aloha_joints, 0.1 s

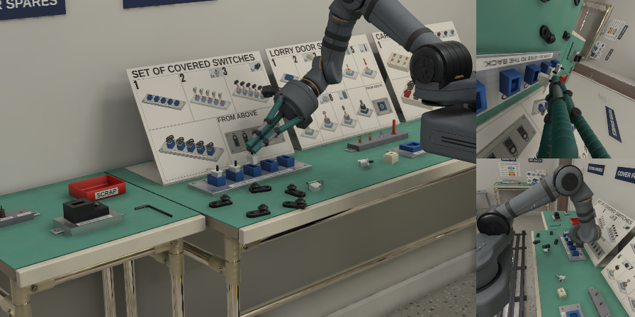R joints -68 73 52 107 55 73 34, 493 366 84, 3 85 -52, -86 29 42, 6. Torso joints 716. Base. Camera -892 1603 601, 73 -63 -28, -66 -75 -2
[-1.185, 1.271, 0.907, 1.863, 0.955, 1.269, 0.585, 0.04, 0.716, 0.000, 0.000, 0.000]

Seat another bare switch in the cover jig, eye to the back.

[-1.204, 1.295, 0.916, 1.872, 0.987, 1.258, 0.534, 0.00, 0.716, 0.000, 0.000, 0.000]
